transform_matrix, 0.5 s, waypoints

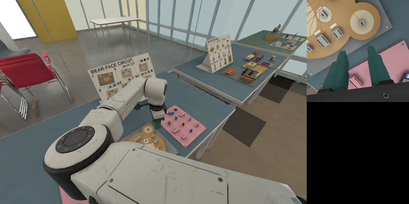R 800 -114 80, 0 0 -100, 92 -40 0, 33. Base. Camera 507 143 584, 57 -47 -67, -63 -78 0
matrix: 0.399 0.917 -0.004 0.800 0.917 -0.399 -0.003 -0.114 -0.004 -0.002 -1.000 0.080; gripper: 0.033
base: 0.000 0.000 0.000

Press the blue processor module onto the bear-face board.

matrix: 0.688 0.725 -0.002 0.842 0.725 -0.688 -0.008 -0.264 -0.007 0.004 -1.000 0.056
